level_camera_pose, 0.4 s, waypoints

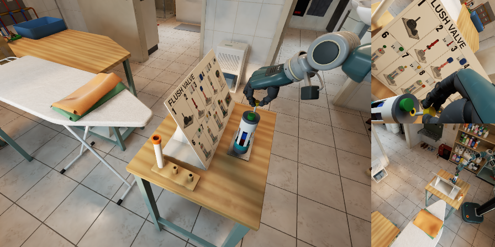R 222 341 438, 13 96 24, -90 1 44, 8, tips 15 34 124, 24 55 125, 6 60 125, -10 43 56, -22 41 51. Base. Head -3 45. Camera 575, 0 70 71, 100 0 0
R555585360513596524410501544008t500500500i500500500m500500500r500500500l500500500 B500500500 E500500

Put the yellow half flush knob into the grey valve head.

R555587359511596524410499544000t502521492i497490496m500489495l501499501 E501500
